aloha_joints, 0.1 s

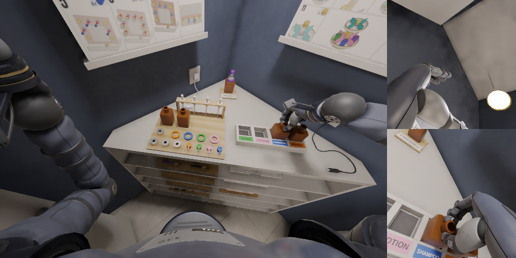R joints 68 89 -71 128 -126 68 -117, 457 -391 979, 2 -1 -100, 96 -29 2, 18, tips 16 30 124, 24 62 125, 6 62 125, -10 43 56, -22 42 51. L joints 31 13 8 141 -26 1 108, 344 219 1435, 32 -63 70, 20 -68 -71, 96, tips 15 12 123, 21 -106 124, 4 -106 125, -13 -107 122, -28 -104 102. Torso joints 687. Camera 126 -4 1392, 62 -3 -78, -4 -100 0
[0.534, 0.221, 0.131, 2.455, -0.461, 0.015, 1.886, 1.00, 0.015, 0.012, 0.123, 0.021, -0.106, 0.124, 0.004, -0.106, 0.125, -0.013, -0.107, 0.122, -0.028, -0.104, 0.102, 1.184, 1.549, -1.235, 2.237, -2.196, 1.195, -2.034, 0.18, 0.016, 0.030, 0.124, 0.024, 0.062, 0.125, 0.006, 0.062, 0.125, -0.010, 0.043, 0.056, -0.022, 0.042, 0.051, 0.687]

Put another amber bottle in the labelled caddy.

[0.534, 0.220, 0.131, 2.455, -0.461, 0.015, 1.886, 1.00, 0.015, 0.012, 0.123, 0.021, -0.106, 0.124, 0.004, -0.106, 0.125, -0.013, -0.107, 0.122, -0.028, -0.104, 0.102, 1.184, 1.549, -1.235, 2.238, -2.195, 1.196, -2.035, 0.03, 0.017, 0.043, 0.121, 0.023, 0.056, 0.123, 0.006, 0.056, 0.123, -0.011, 0.042, 0.056, -0.022, 0.042, 0.051, 0.687]
